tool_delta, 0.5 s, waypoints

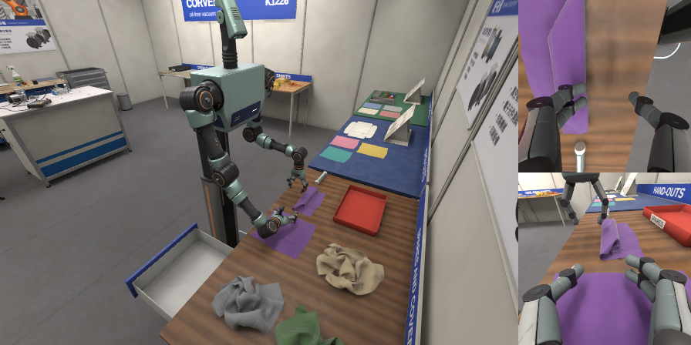R 145 866 929, 51 31 80, 84 0 -54, 60, tips 0 -39 146, 12 37 146, -12 37 146. L 219 855 1129, 1 100 -1, -84 1 55, 60, tips 0 44 146, 12 -33 147, -12 -33 146. Base. Camera 1716, -1 55 84, 100 2 0

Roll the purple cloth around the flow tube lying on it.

R500500500500500500501t500500500i500501500m500500500 L500481497498500500483t500490500i500504500m500503500 B500500500
